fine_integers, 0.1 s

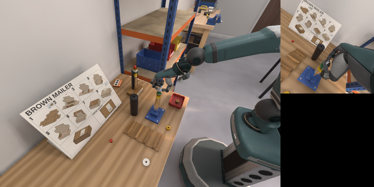R 599 102 991, 2 19 -98, 99 -11 0, 11, tips 17 28 107, 18 64 108, 7 45 64. Base. Camera 526 598 1440, 24 -68 -70, -93 -36 3
59854,10227,99125,-22370,-20059,-2199,1102,1656,2828,10650,1754,6394,10815,651,4467,6407,0,0,0

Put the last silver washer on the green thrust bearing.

59877,10241,97780,-22363,-20065,-2207,707,1598,3001,10495,1800,5950,10617,654,4469,6397,8,0,1
